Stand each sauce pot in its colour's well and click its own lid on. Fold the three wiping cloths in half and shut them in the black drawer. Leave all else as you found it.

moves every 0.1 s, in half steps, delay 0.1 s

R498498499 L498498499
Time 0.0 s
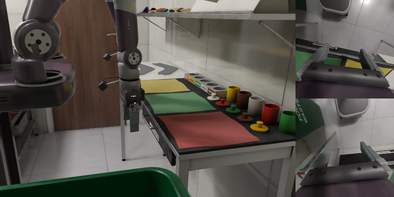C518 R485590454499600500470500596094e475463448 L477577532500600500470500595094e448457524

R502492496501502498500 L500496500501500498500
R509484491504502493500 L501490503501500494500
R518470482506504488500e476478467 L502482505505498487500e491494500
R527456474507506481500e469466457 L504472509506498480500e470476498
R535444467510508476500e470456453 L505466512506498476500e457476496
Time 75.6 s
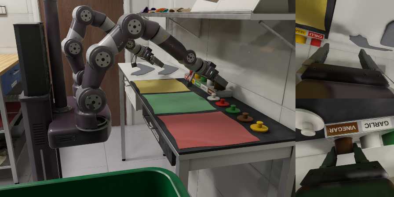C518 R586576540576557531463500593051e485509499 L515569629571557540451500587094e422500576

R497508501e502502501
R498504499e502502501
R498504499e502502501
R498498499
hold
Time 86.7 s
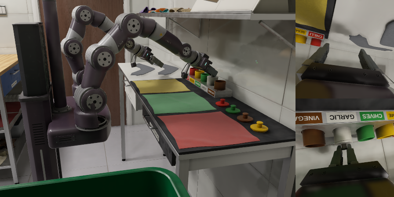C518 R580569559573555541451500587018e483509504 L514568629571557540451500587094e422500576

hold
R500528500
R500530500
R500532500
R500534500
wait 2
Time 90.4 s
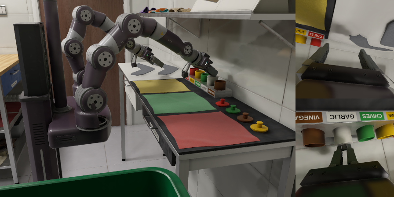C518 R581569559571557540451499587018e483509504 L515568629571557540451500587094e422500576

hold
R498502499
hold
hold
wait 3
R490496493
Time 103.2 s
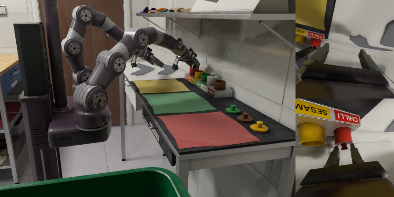C518 R566569614556557560427500568036e487523528 L515569630571557540451500587094e422500576

R468480461
R471482444500502500500
R477484427500504500500
R492492412500508500500
R504498405499512502500
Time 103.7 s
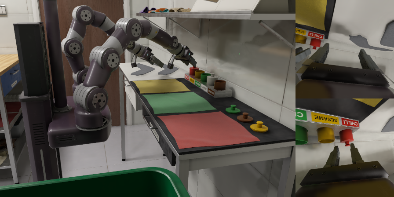C518 R559565601557557559428500569036e480512519 L515569629571557540451501587094e422500576

R510500404497514501500
R510500404497516501500
R510500404500516500500
R512500403500516500500
R512500400499518502500
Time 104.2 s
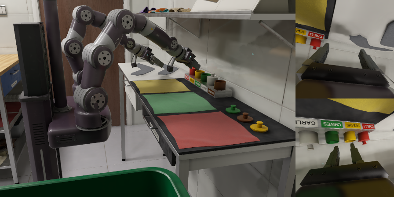C518 R561565577564557552437500578036e474505506 L515569629571557540451500587094e422500576

R512502400499518502500
R513502401500518500500
R514504399498518499500
R516508400497520501500
R517510398499520502500
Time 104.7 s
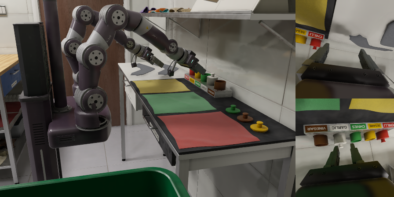C518 R564565552571557541450500587036e469501497 L515569629571557540451500587094e422500576

R517510398500522500500
R515510397500522500500
R515508397500522500500
R515508397498522499500
R515510397498522499500
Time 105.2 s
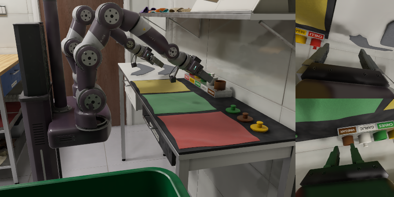C518 R568568527577557527467499594036e466500491 L515569629571557540451500587094e422500576

R516512396499522502500
R516510396499524502500
R513510396500524500500
R513512401498522499500
R513516410498520499500
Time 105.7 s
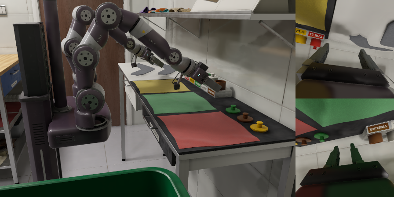C518 R571571502581557511486500599036e466500487 L515569629571557540451500587094e422500576

R514520426500516500500
R513520441500512500500
R510516460500510500500
R507510474
R503504486
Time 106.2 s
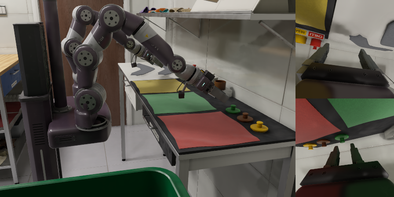C518 R575576485582557501499500600036e471502484 L515569629571557540451500587094e422500576

hold
hold
hold
R503502499
R509508500
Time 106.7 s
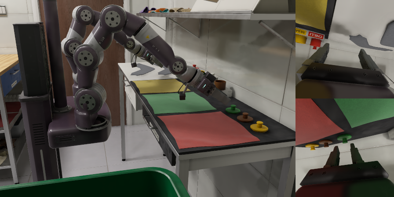C518 R575577483582557500500500600036e472502484 L515568629571557540451500587094e422500576

R520514501
R527518500
R530520500500502500500
R527518500
R520514501
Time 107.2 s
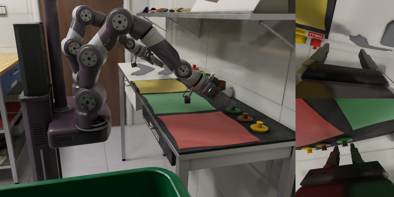C518 R581581483582557500501500600036e479505484 L515569629571557540451500587094e422500576

R511508501
R504502500
hold
hold
hold
R498498499500500500464
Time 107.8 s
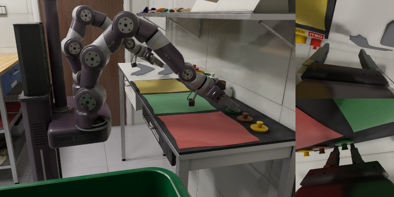C518 R584584483582557499501500600036e482507484 L515569629571557540451500587094e422500576

hold
hold
hold
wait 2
R497488501
R496476503
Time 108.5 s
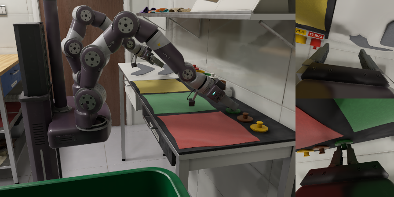C518 R584584483582558499501500600018e482507484 L515569629571557540451500587094e422500576

R495462506498498499500
R492452511498496499500
R486450531500492500500
R481454553500488500500
R478462572500484500500
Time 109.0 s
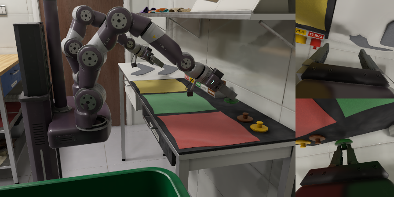C518 R582573488582557502497501600018e477504485 L515568629571557540451500587094e422500576

R477468583500482500500
R477474587500482500500
R476478589502482501500
R474486593502480501500
R473492594500480500500
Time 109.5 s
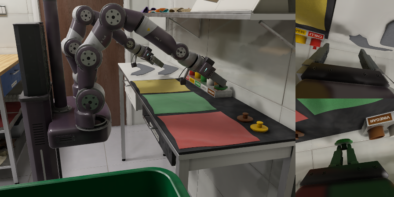C518 R577566509580558515481500598018e470501488 L515568629571557540451500587094e422500576

R474494593501480498500
R475496595501480498500
R475496595500480500500
R473496594500480500500
R473496594500480500500
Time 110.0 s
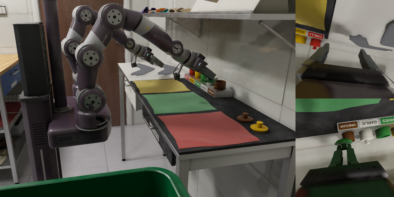C518 R571565532576557530464501593018e468501492 L515569629571557540451500587094e422500576

R473496594500480500500
R479496593500480500500
R485496594503482499500
R494498594503484499500
R501500593500484500500
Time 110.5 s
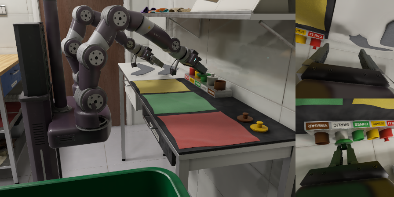C518 R566564556570557542448500586018e471502498 L515569629571557540451500587094e422500576

R513500583500488500500
R524500571501492498500
R531502552
R533500535
R527498521
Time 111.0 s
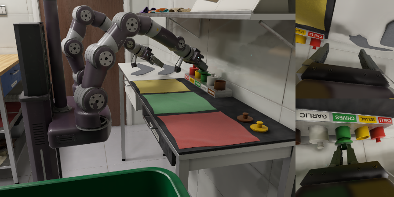C518 R572565575567558547442501581018e480508508 L515569630571557540451500587094e422500576

R517500511
R507498504
hold
R501498498500498500500
hold
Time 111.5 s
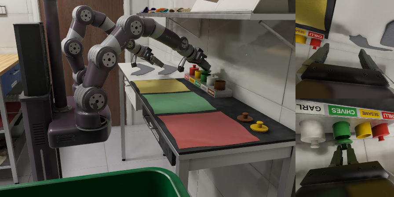C518 R576565577567557547442501581018e483510511 L515569629571557540451500587094e422500576

hold
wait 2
R496500498
R498502499502502501500
R499504497
R499506497
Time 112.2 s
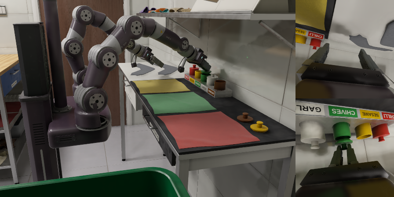C518 R576566577567557548442500581018e483511511 L515569629571557540451500587094e422500576

R498506499
R498506499
R498506499
R499506497
R498506499
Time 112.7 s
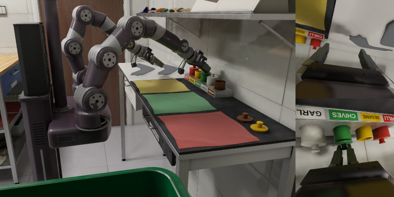C518 R576568577567557548442500581018e484511511 L515569629571557540451500587094e422500576

R498506499
R498506499
R498508499
R499512497
R499514497
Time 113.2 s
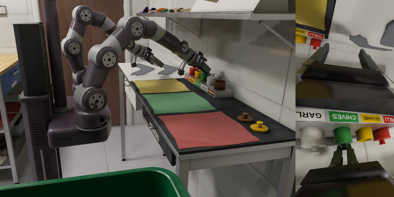C518 R576569577567556548442500582018e484512511 L515568629571557540451500587094e422500576

R499518497
R498522499
R498524499
R498526499
R498530499
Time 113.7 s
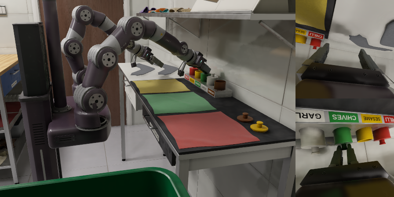C518 R576569577568555548442500582018e484512511 L515568629571557540451500587094e422500576

R498532499
R499532497
R499534497
hold
hold
R498528499
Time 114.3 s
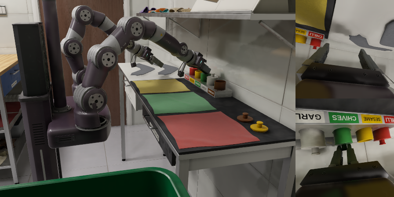C518 R576569577569554549442500582018e484512511 L514568629571557540451500587094e422500576

R498522499
R498514499
R499508497
R499500497
R499494497
